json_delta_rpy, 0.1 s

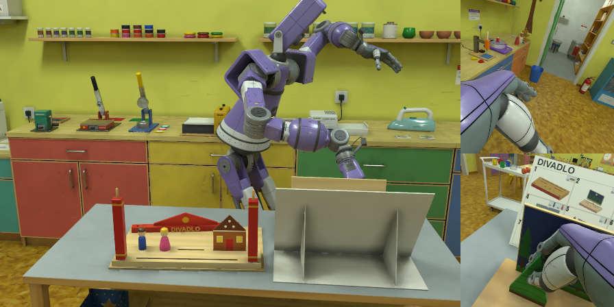R 599 -381 134, 33 15 -93, 47 -88 3, 0, tips 16 39 125, 27 53 125, 6 53 125, -10 43 55. L 477 245 513, 64 -40 -65, -53 -85 0, 96, tips 15 12 123, 21 -106 124, 4 -106 125, -13 -107 122. Base. Camera 1034 -1880 704, -52 81 -27, 84 54 0

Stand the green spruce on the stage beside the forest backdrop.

{"right": {"thumb": {"thumb_x": -0.5, "thumb_y": -7.1, "thumb_z": 2.0}, "index": {"index_x": 1.6, "index_y": 3.7, "index_z": 1.0}, "middle": {"middle_x": 0.5, "middle_y": 4.5, "middle_z": 2.0}}}
